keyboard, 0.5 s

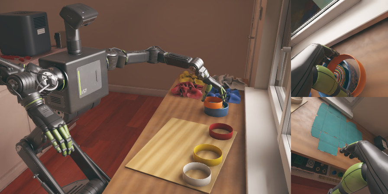R -290 492 797, 0 100 0, 87 0 -50, 96, tips 15 -12 123, 21 106 124, 4 106 125, -13 107 122, -28 104 102. L 373 623 1465, 0 100 -1, -100 1 7, 96, tips 16 10 124, 21 -103 125, 4 -102 126, -13 -98 122, -28 -97 106. Base. Camera 728, 0 38 92, 100 1 0

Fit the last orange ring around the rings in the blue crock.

L> d34 f16 w54 q2 x13 thumb -1 10 -2 index 0 -5 -2 middle 0 -3 -1 ring 0 -1 -1
